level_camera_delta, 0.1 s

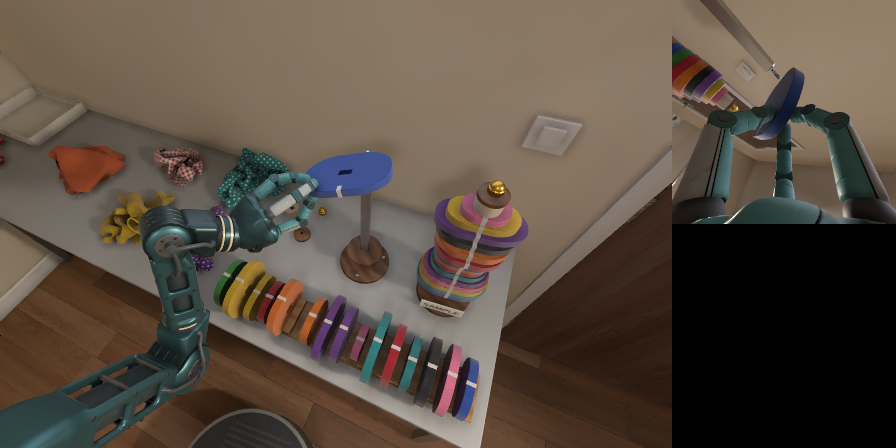R -73 436 390, 78 -6 62, -26 -94 23, 14, tips 0 -20 151, 12 7 150, -11 6 150. Base. Camera 1692, -5 82 57, 100 6 0

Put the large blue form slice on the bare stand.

R514486527512509510486t500516492i493491494m506490495 B500500500
